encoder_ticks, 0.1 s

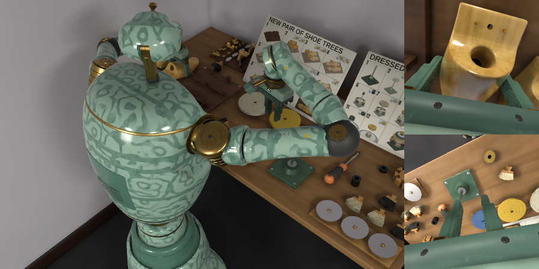R joints 127 64 -88 134 -106 126 -139, 325 -249 1118, 0 0 -100, 21 98 0, 30. L joints 69 56 -64 80 105 -102 50, 541 406 867, 5 -1 -100, 4 100 -1, 89. Torso joints 304. Base. Camera -484 -761 1982, 49 51 -71, 67 -74 -6
3488,2773,1046,3571,841,3477,468,30,2830,2682,1315,2959,3243,889,2621,89,304,0,0,2048

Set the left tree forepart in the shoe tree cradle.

3488,2774,1046,3571,841,3477,467,30,2839,2685,1315,2964,3253,877,2628,79,304,0,0,2048
